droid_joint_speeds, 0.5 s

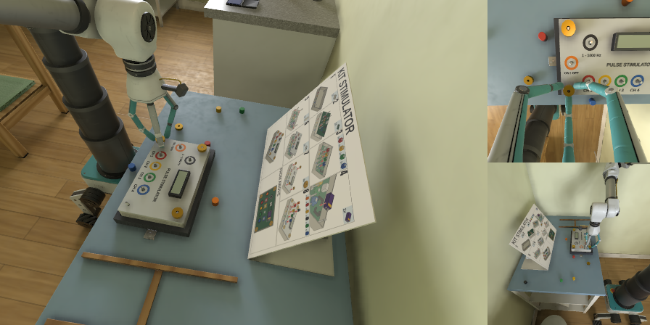R joints 85 56 -127 133 57 -64 -153, 370 -209 65, 0 0 -100, -51 -86 0, 24, tips 0 -19 200, 16 9 200, -16 9 200. Torso joints 481. Base. Camera 627 -631 557, -4 62 -78, 98 16 8

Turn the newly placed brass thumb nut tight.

[0.01, 0.00, 0.00, 0.00, 0.00, 0.00, -0.10, 0.98, 0.000, 0.031, -0.010, -0.037, -0.023, -0.015, 0.038, -0.020, -0.014, 0.000, 0.000, 0.000, 0.000]
